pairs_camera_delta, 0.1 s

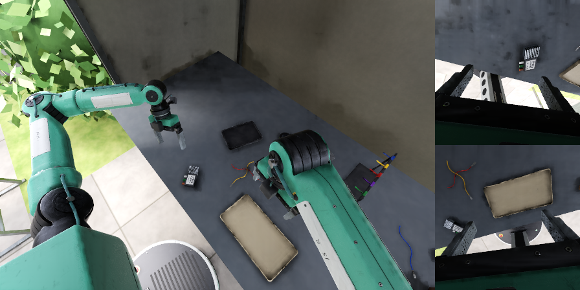R 140 127 501, 3 53 85, 53 71 -47, 110. L -184 -8 780, 14 82 55, 86 18 -48, 110. Base. Camera 1573, -3 -53 -85

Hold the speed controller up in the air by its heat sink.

R: position x=+0 y=+0 z=+0 | L: position x=+22 y=+24 z=+4 rotation rx=-4.4 ry=-4.3 rz=-1.2 | base forward=+0 left=+0 turn_left=+0.0
